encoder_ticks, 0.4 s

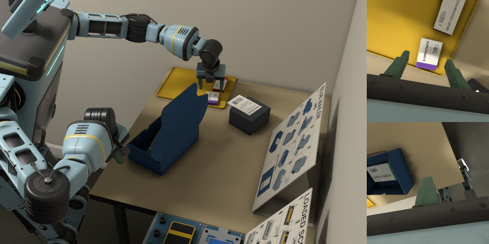R joints 99 52 -93 138 -109 74 -62, 345 -146 141, 14 22 -97, -49 -83 -26, 0. L joints 90 33 -76 57 60 -89 109, 622 373 73, 3 27 -96, 100 -9 0, 73. Torso joints 464. Base. Camera 628 -1142 1131, -6 77 -64, 100 8 0
3175,2643,994,3617,805,2890,1343,0,3074,2425,1181,2698,2731,1039,3284,73,464,0,0,2048

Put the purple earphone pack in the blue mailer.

3175,2643,994,3617,805,2890,1342,0,3064,2410,1180,2672,2726,1055,3277,73,464,0,0,2048
